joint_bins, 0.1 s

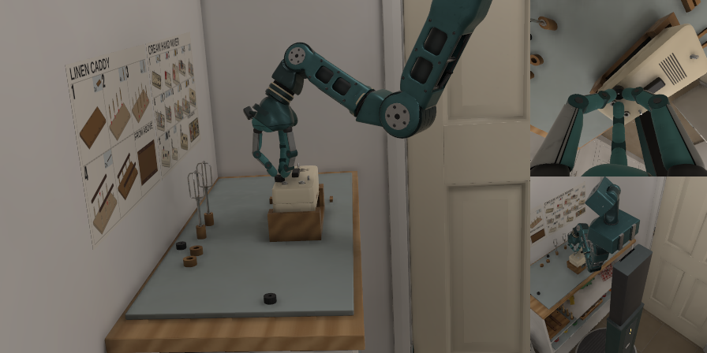R joints 31 20 101 27 -91 141, 483 -181 155, -1 -1 -100, -96 -28 2, 13, tips 0 -13 153, 13 8 154, -14 8 154. Torso joints 838. Base. Camera 311 1291 527, 13 -96 -25, -99 -12 -8

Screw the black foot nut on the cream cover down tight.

128 130 125 131 124 122 21 128 128 128 126 127 128 128 128 128 128 128 128 128
